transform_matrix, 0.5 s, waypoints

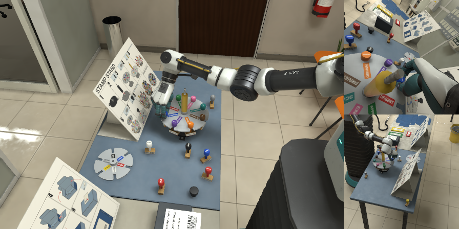R 522 -404 118, 1 3 -100, 35 94 3, 14, tips 15 34 123, 24 63 125, 6 63 124, -10 43 56, -22 42 51. Base. Camera 371 357 888, 11 -70 -71, -99 -14 -1
matrix: -0.936 0.351 0.011 0.522 0.351 0.936 0.030 -0.404 0.000 0.032 -0.999 0.118; gripper: 0.014; thumb: 0.015 0.034 0.123; index: 0.024 0.063 0.125; middle: 0.006 0.063 0.124; ring: -0.010 0.043 0.056; little: -0.022 0.042 0.051
base: 0.000 0.000 0.000

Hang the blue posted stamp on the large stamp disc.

matrix: -0.935 0.354 0.008 0.522 0.354 0.935 0.027 -0.404 0.002 0.028 -1.000 0.115; gripper: 0.024; thumb: 0.015 0.028 0.124; index: 0.024 0.068 0.125; middle: 0.006 0.068 0.125; ring: -0.011 0.042 0.056
